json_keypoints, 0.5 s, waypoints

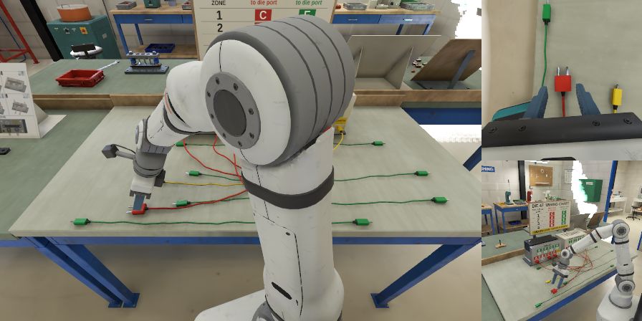R 448 280 59, 7 42 -91, 98 -18 0, 46. Base. Camera 3 125 550, 70 -22 -68, -30 -95 0
{"arm": {"points": [439.0, 229.8, 168.0, 415.4, 285.7, 59.4, 480.1, 273.8, 59.1]}, "base": [0.0, 0.0, 0.000]}

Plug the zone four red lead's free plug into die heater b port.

{"arm": {"points": [439.5, 240.3, 126.0, 418.6, 297.3, 17.4, 482.6, 282.2, 17.0]}, "base": [0.1, 0.0, 0.000]}
